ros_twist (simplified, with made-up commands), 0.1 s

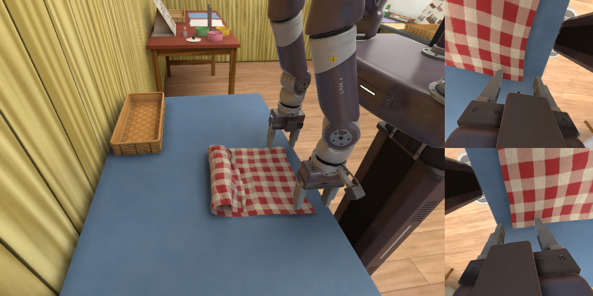R 212 -130 29, 0 0 -100, 100 0 0, 66. L 209 114 32, -1 0 -100, -100 0 1, 66. Base. Camera 491 468 509, -11 -77 -63, -99 12 3

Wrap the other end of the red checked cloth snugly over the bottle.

right_twist: {linear: {x: 0.003, y: 0.005, z: -0.007}, angular: {x: 0.00, y: 0.00, z: 0.00}}
right_gripper: {position: 0.026}
left_twist: {linear: {x: 0.002, y: 0.001, z: -0.011}, angular: {x: 0.01, y: -0.05, z: 0.00}}
left_gripper: {position: 0.026}
cmd_vel: {linear: {x: 0.000, y: 0.000}, angular: {z: 0.00}}
